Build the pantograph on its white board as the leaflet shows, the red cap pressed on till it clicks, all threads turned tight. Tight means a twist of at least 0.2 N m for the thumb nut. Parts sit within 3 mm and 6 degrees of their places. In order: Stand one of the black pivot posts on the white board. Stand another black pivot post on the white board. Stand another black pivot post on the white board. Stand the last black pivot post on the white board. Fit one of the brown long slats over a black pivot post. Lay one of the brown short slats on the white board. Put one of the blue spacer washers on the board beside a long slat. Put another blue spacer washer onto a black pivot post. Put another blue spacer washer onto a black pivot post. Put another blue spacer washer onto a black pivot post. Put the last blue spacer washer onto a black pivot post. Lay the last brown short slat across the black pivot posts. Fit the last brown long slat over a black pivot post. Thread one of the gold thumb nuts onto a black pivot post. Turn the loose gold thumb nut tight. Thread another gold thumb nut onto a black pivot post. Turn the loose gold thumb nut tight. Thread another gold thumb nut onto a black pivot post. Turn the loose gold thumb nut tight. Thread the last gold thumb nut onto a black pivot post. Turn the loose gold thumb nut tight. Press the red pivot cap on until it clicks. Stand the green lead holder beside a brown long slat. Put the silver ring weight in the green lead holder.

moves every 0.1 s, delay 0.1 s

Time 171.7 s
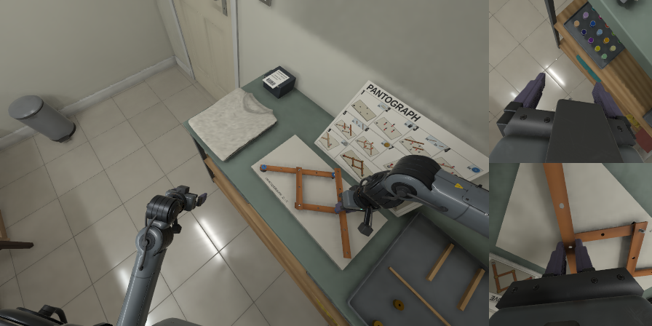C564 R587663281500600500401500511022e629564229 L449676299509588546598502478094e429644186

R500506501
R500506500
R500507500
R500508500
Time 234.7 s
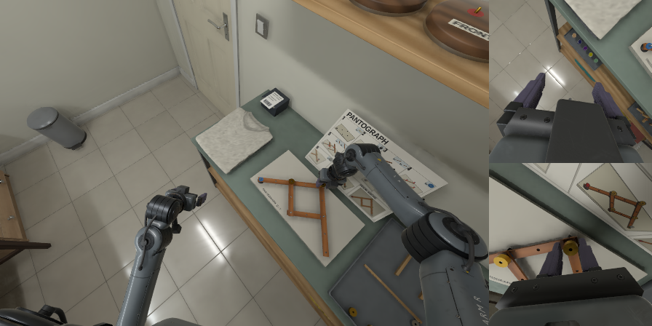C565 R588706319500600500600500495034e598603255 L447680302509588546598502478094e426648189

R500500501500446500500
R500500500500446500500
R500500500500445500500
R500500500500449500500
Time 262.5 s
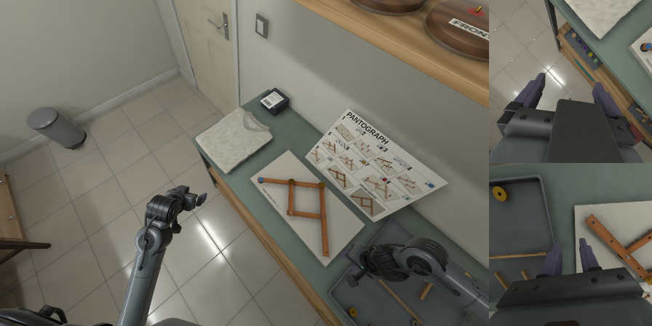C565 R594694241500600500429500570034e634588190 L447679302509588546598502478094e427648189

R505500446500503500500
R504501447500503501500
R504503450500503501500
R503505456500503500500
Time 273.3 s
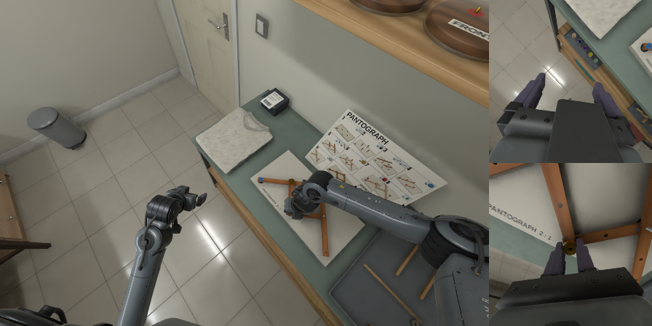C565 R549705289500600499597500474024e603601252 L447680302509588546598502478094e426648189

R501501501500554500500e500510494
R501501501500554500500
R501501500500554500500
R501501500500554500500
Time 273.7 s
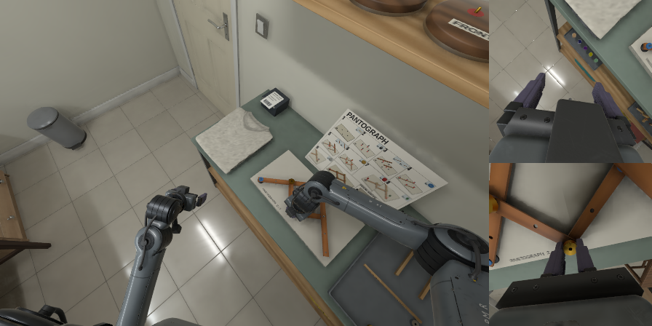C565 R549705289500600500548500412024e603606249 L447680302509588546598502478094e426648189

R502501500500554500500
R501501500500553500500
R501501500499553499500
R501501499499553499500e498503499
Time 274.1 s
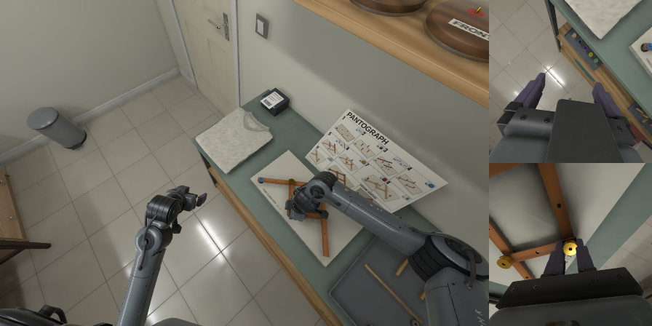C565 R549705289499600501470500405024e603611245 L447680302509588546598502478094e426648189

R501501499500554500500e501499500
R501501499500553500500e501498501
R501501499500553500500e500500501
R501501499500553500500
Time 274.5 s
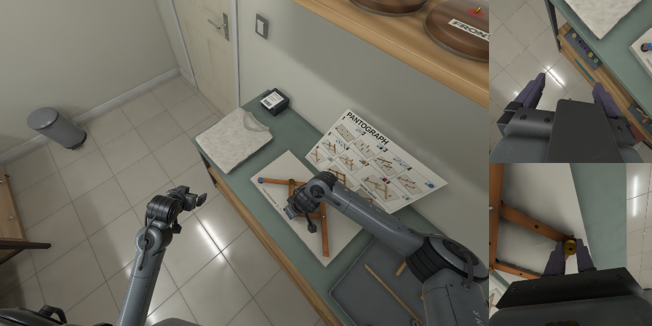C565 R549705289500600500410500456024e603612245 L447680302509588546598502478094e426648189

R501501499499553500500
R501501499499549500510
R500501499500530500509
hold
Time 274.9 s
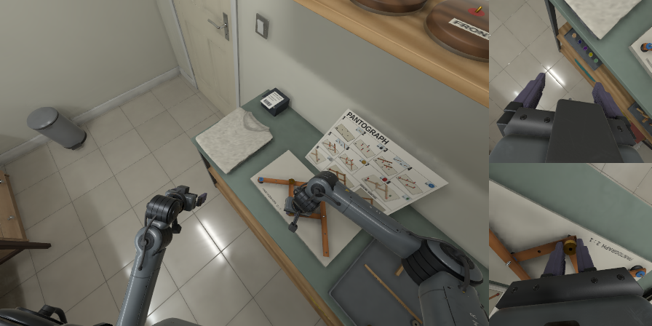C565 R549705289500600500405500533024e602615243 L447679302509588546598502478094e426648189

hold
hold
hold
R500500500500496500500
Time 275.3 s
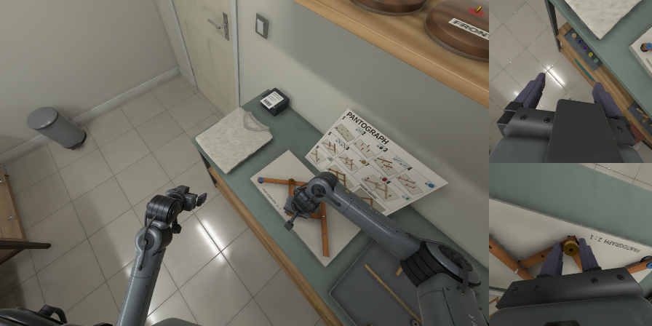C565 R549705288500600500409500541033e602616242 L447679302509588546598502478094e426648189

R500500500500477500500e501493505
R500500500500456500500
R501499501500447500500
R500500500500446500500
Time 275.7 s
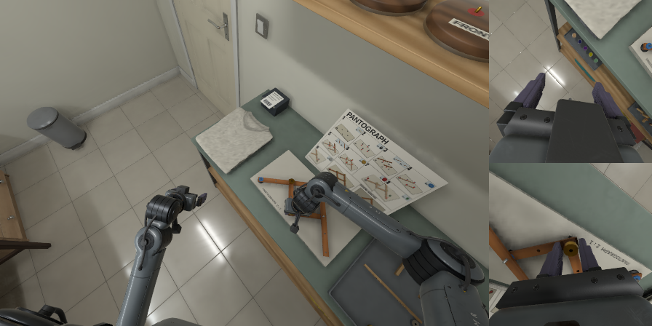C565 R549705288500600500400500507033e602614244 L447679302509588546598502478094e426648189

R500500501500446500500
R500500500500445500500e501487509
R500500500500445500500
R500500500500446500500
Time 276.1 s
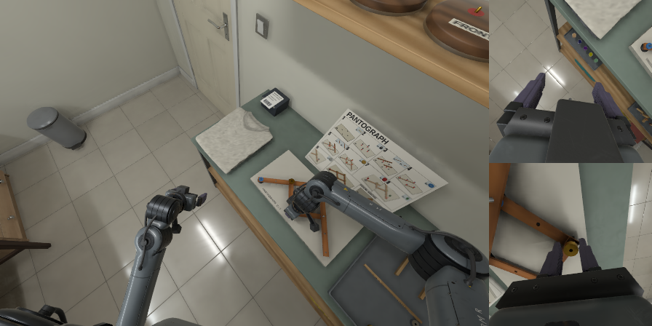C565 R549706289500600500428500431033e603609247 L447680302509588546598502478094e426648189

R499500500500446500500
R500499500500445500500e499487509
R500500500500445500500
R500500501500446500500
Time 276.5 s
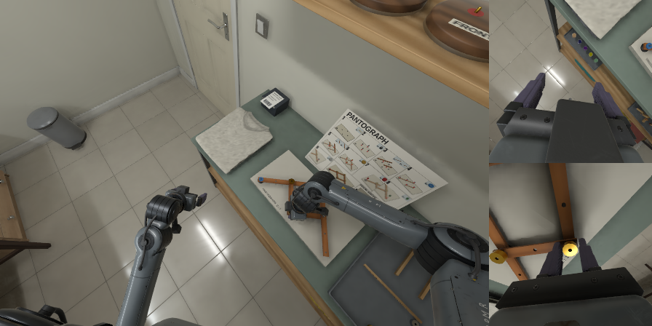C565 R549705288500600500503500400033e603604250 L447680302509588546598502478094e426648189

R500500500500446500500e498486509
R500500500501445500500
R500500500500445500500
R500500499500446500500
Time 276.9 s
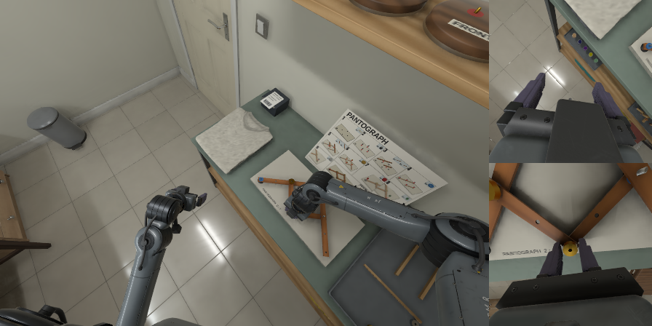C565 R549706289500600500576500435033e602598254 L447680302509588546598502478094e426648189

R500499500500446500500e496484510
R500499500500445500500
R500500501500445500500
R500500500500446500500
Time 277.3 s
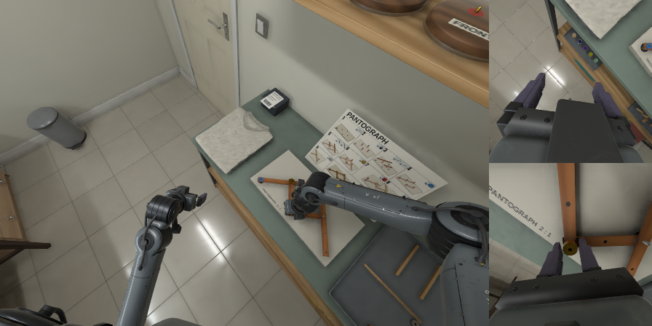C565 R549705289500600500599500513033e600592258 L447680302509588546598502478094e426648189

R500500499500446500500
R500500500500446500500e496491505
R500500500500445500500e499498501
R500500500500445500500e499499501
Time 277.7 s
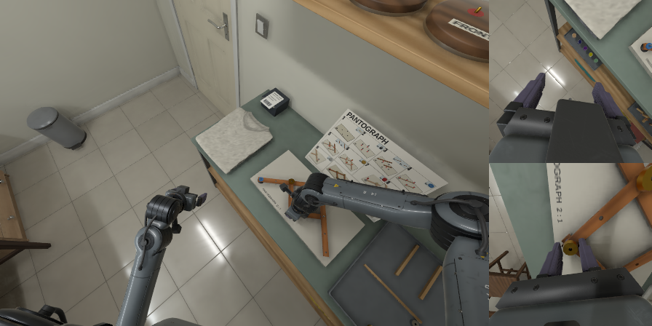C565 R549705289500600500557500582033e598587261 L447680302509588546598502478094e426648189

R500500500500446500500e500500500
R500499501500450500500
R501500500500469500500
R500500500500489500500
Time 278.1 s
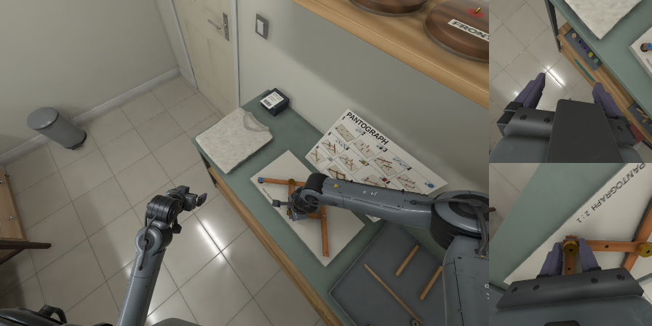C565 R549706288500600500480500598033e597586262 L447680302509588546598502478094e426648189

hold
R500500500500500500467
hold
hold
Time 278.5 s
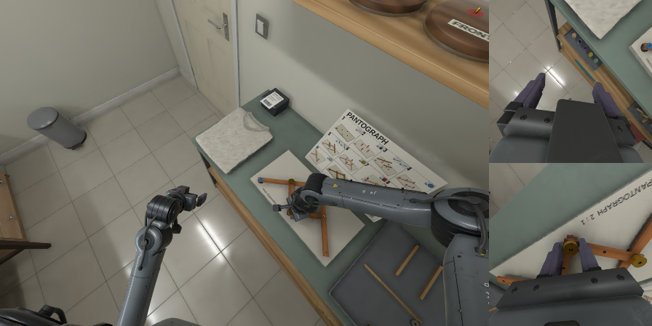C565 R549706289500600500470500595033e597585262 L447680302509588546598502478094e426648189

hold
hold
hold
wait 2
R500500500500523500500
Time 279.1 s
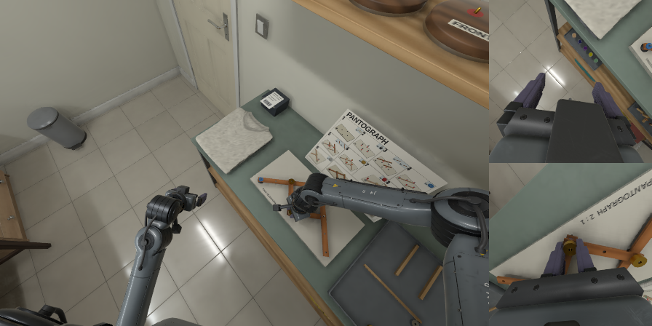C565 R549706289500600500470500595024e597585262 L447680302509588546598502478094e426648189

R500500500500547500500
R500500500500554500500
R500500500500554500500
R500500500500555500500
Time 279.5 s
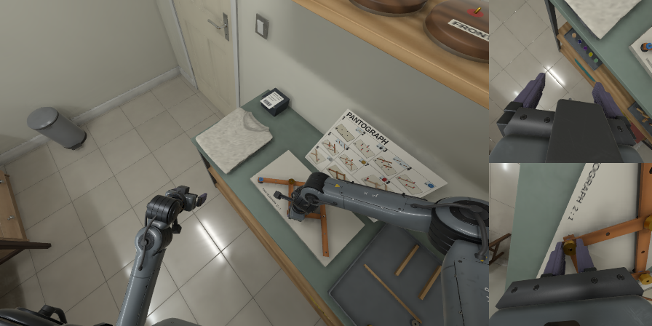C565 R549706288500600500535500594024e599590260 L447680302509588546598502478094e426648189

R500500500500555500500
R500500500500554500500
R500500500500554500500
R500500500500554500500
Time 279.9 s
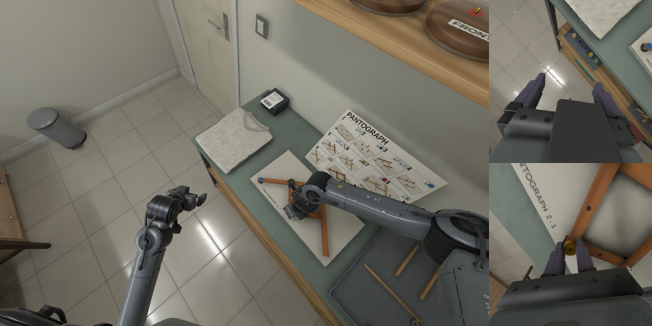C565 R549706288500600500593500537024e602597255 L447680302509588546598502478094e426648189

R501500500500555500500
R501500500500555500500
R501500500500554499500e501510494
R501500500500554499500
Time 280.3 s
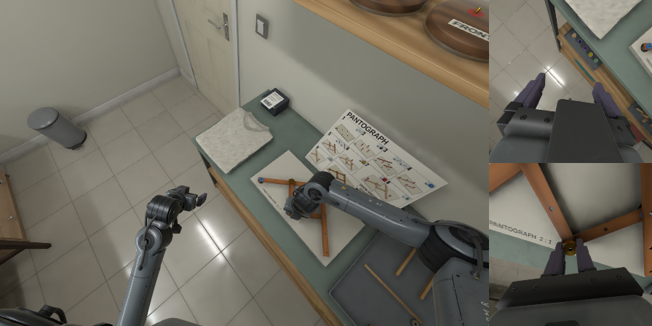C565 R549706288499600500590501456024e603603251 L447680302509588546598502478094e426648189

R501500500500555500500
R501500500500555500500
R501500500499554500500
R501500500499554499500
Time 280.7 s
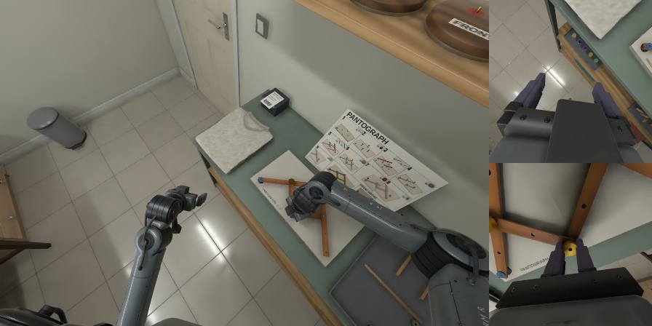C565 R549705289499600500527501404024e603608247 L447679302509588546598502478094e426648189

R501501500500555499500e498509495
R501501499500555500500
R501500499500555500500e500502498
R501500499499555500500
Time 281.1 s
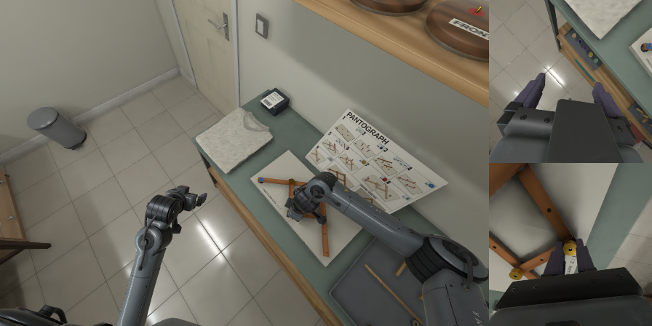C565 R549706289499600501447500415024e603612244 L447679302509588546598502478094e426648189

R501500499499554500500e499499502
R501500499499554500500
R501500499499554500500e499500501
R500500499500555499500e499499502
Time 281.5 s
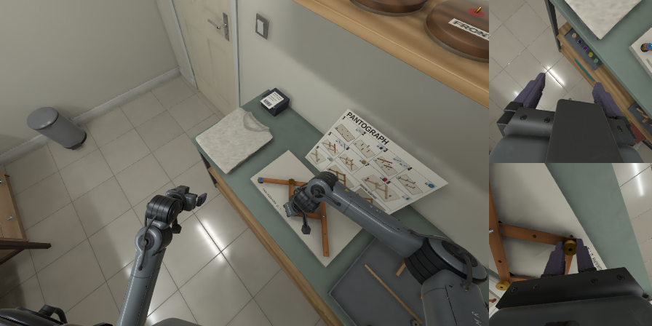C565 R549706289499600500401499483024e603613244 L447679302509588546598502478094e426648189

R500500499500551499510
R500500499500531500509
R500500499499510500500
hold
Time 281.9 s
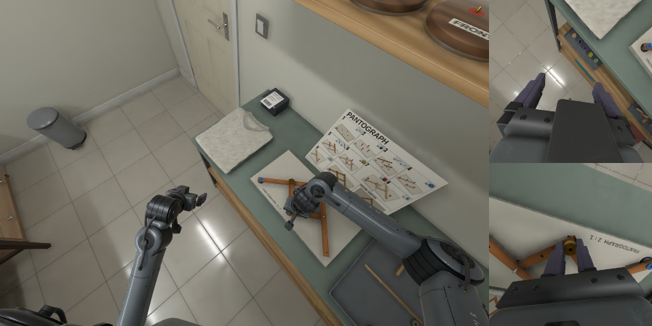C565 R549706288500600500409500540030e602614243 L447679302509588546598502478094e426648189

R500500501500496500500
R500500501500477500500
R500500500500456500500e503489506
R500499500500447501500
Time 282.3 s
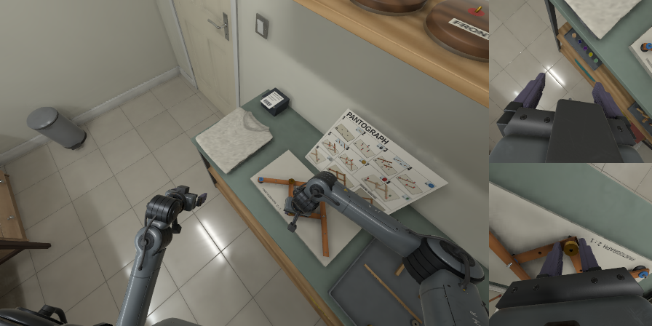C565 R549706288500600500402500518033e602614244 L447679302509588546598502478094e426648189

R500500500500446500500
R500500500500446500500
R499500500500445500500e501487509
R500500500500445500500
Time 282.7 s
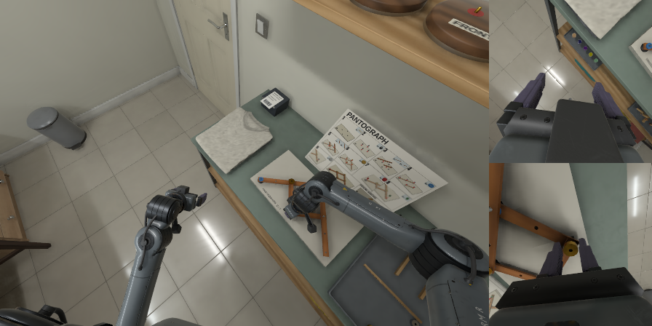C565 R549706288500600500421500439033e603609247 L447680302509588546598502478094e426648189

R500499500500446500500
R500500500500446500500
R500500500500445500500e499486509
R500500500500445500500
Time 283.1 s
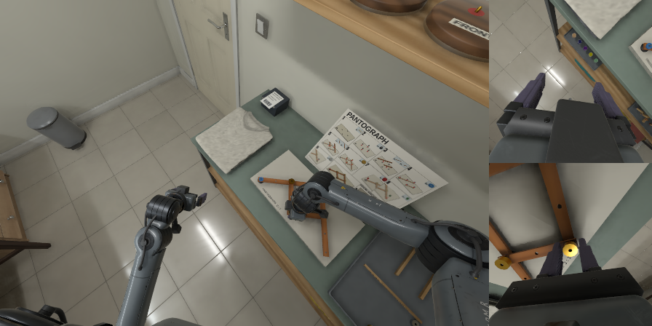C565 R549706288500600500492500400033e603603251 L447679302509588546598502478094e426648189

R500499500500445500500
R500500500500446500500
R500500500500446500500e496485510
R500500500500445500500
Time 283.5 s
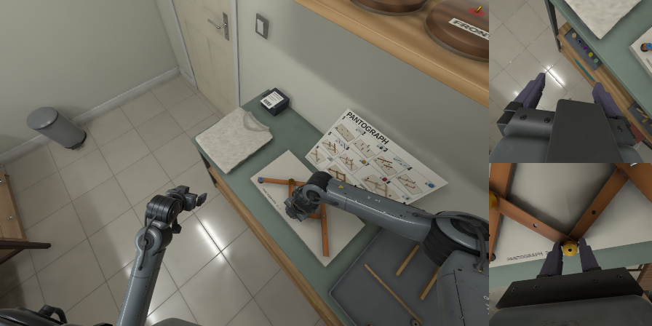C565 R549706288500600500569500427033e602598254 L447679302509588546598502478094e426648189

R500499501500446500500
R500500500500446500500
R500500500500445500500e493484510
R500500500500445500500
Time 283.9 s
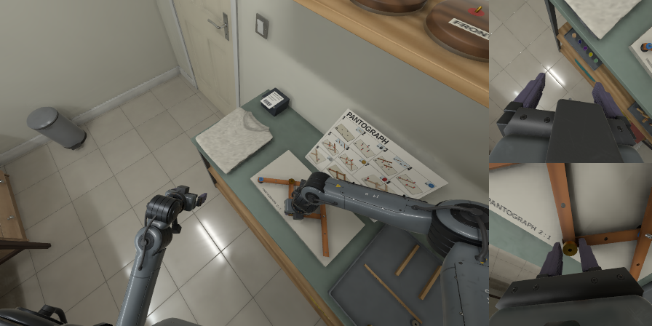C565 R549706289500600500600500502033e600591258 L447679302509588546598502478094e426648189

R500500500500446500500e495491506
R500500499500446500500e498495503
R500500499500446500500e501498500
R500500500500445500500e501501499
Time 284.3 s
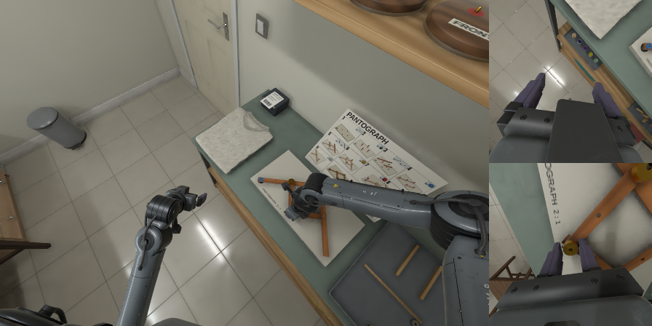C565 R549706288500600500565500576033e598587262 L447680302509588546598502478094e426648189

R500500501500445500500e500499500
R500500501500446500500e500500500
R500500500500450500500
R501500499500468500500
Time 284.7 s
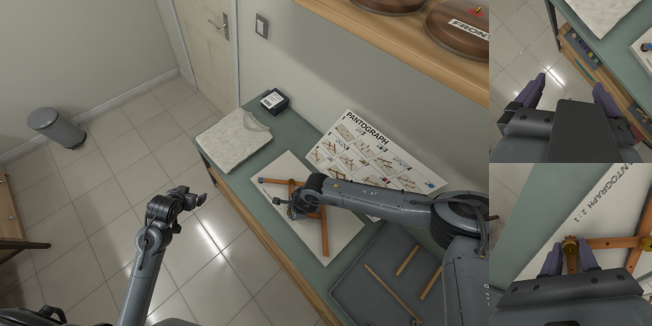C565 R549706289500600500489500599033e598587261 L447680302509588546598502478094e426648189

R500499500
hold
R500500500500500500467
hold
hold
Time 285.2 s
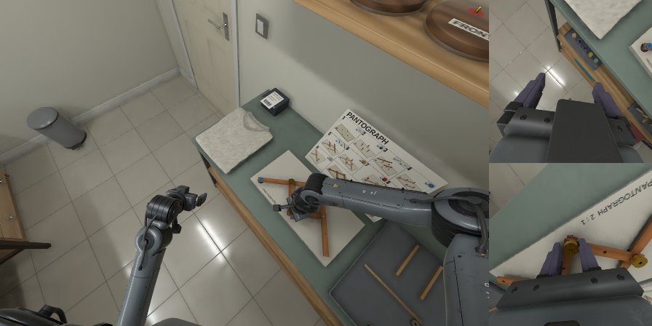C565 R549706288500600500470500595033e597585262 L447680302509588546598502478094e426648189

hold
hold
hold
hold
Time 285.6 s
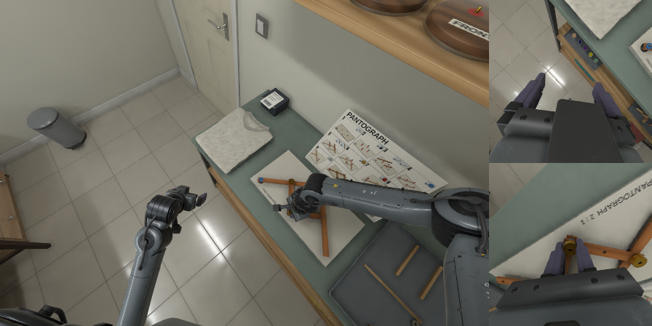C565 R549706289500600500470500595024e597585262 L447680302509588546598502478094e426648189

hold
R500500500499523500500
R500500500499547500500
R500500500500554500500
R500500500501554500500
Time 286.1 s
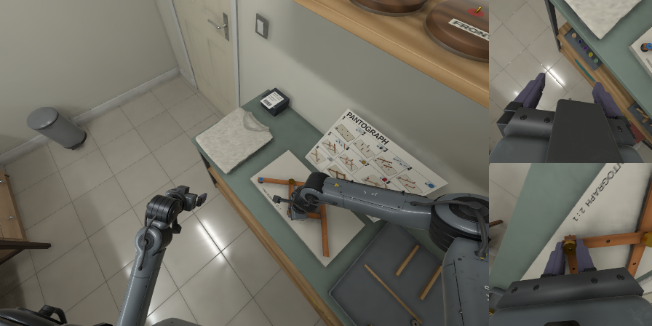C565 R549706289500600500515500599024e598588261 L447680302509588546598502478094e426648189

R500500500500555500500
R500500500500555500500
R500500500500554500500
R500500500500554500500
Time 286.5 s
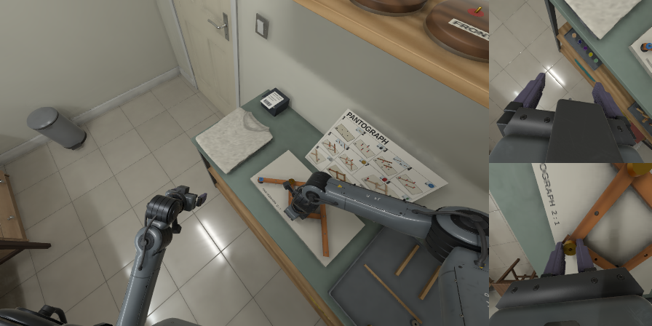C565 R549706288500600500583500555024e601595256 L447680302509588546598502478094e426648189

R500500501500555500500
R501500501500555500500
R501500500500554499500
R501500500500554499500
